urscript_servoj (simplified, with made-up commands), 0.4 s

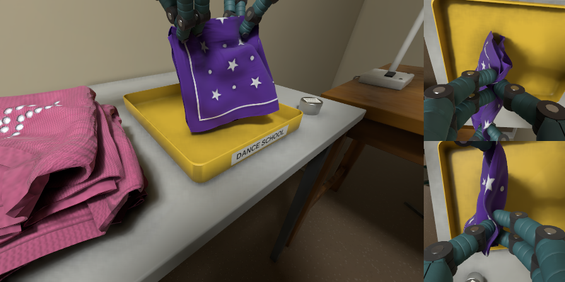R joints 95 102 -68 120 117 -74 42, 406 -292 167, 0 29 -96, 100 -4 -1, 0, tips 0 -7 146, 12 6 147, -12 5 147. L joints 118 18 -70 84 -85 80 94, 409 -191 169, 1 -25 -97, 100 4 0, 0, tips 0 7 146, 12 -6 147, -12 -5 147. Torso joints 423. Base. Head -37 34. Camera 172 -53 173, 66 -50 -57, -60 -80 0
right: servoj([1.6590, 1.7741, -1.1947, 2.0935, 2.0406, -1.2997, 0.7337])
right: rq_move(255)
right: set_thumb([0.000, -0.007, 0.146])
right: set_index([0.012, 0.006, 0.147])
right: set_middle([-0.012, 0.005, 0.147])
left: servoj([2.0619, 0.3144, -1.2241, 1.4677, -1.4916, 1.3989, 1.6382])
left: rq_move(255)
left: set_thumb([0.000, 0.007, 0.146])
left: set_index([0.012, -0.006, 0.147])
left: set_middle([-0.012, -0.005, 0.147])
set_torso([0.423])
set_base([0.000, 0.000, 0.0000])
set_head([-0.6483, 0.6010])

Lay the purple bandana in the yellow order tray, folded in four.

right: servoj([1.6032, 1.7178, -1.2217, 2.0208, 2.0123, -1.2320, 0.7049])
right: set_thumb([0.000, 0.025, 0.125])
right: set_index([0.012, -0.019, 0.133])
right: set_middle([-0.012, -0.021, 0.133])
left: servoj([2.0369, 0.2736, -1.2631, 1.3617, -1.5119, 1.3928, 1.5671])
left: set_thumb([0.000, -0.024, 0.125])
left: set_index([0.012, 0.019, 0.133])
left: set_middle([-0.012, 0.019, 0.134])
